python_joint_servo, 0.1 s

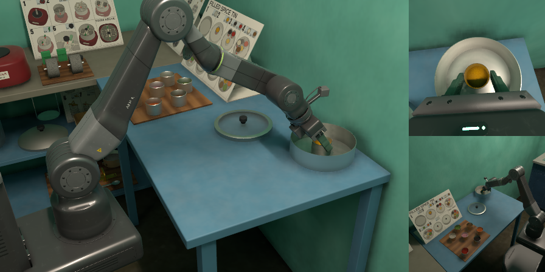R joints 9 45 76 -1 23 2, 728 -171 46, 58 -10 -81, -17 -99 0, 61. Torso joints 337. Base. Camera -105 -955 743, 42 74 -52, 86 -51 -4
arm.servo_j([0.154, 0.792, 1.322, -0.020, 0.398, 0.031])
arm.gripper.move(0.061)
torso.move(0.337)
base.move(0.000, 0.000, 0.000)

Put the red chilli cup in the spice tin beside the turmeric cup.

arm.servo_j([0.153, 0.788, 1.320, -0.021, 0.403, 0.032])
arm.gripper.move(0.071)
